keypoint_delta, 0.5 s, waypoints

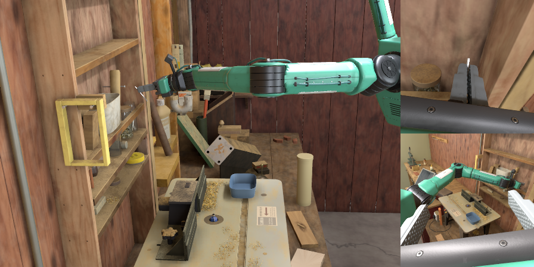R 628 58 1904, -64 9 -76, -76 -22 62, 110. L -235 368 1613, -94 20 26, 26 0 96, 3. Camera 1069, -1 32 95, 100 5 0

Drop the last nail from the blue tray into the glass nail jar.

R500500501 L440516526495472499498472508
